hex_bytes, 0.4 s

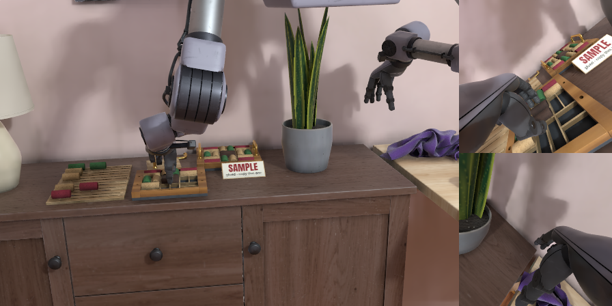R 434 313 1485, -1 100 0, -28 0 96, 96, tips 15 -12 123, 26 105 124, 5 106 125, -16 106 122, -40 102 103. L -176 453 1311, -3 96 28, 5 28 -96, 36, tips 15 -21 124, 23 -72 125, 5 -72 125, -11 -40 61, -27 -39 54. Base. Camera 499, -1 29 96, 100 3 0

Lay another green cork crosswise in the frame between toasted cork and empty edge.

8008008008008008000008008008008008008008008008008008008008008008005E35B664C73E80B7E49DE7FF7CC7FB8008008008008008008027F381280581383E800800800
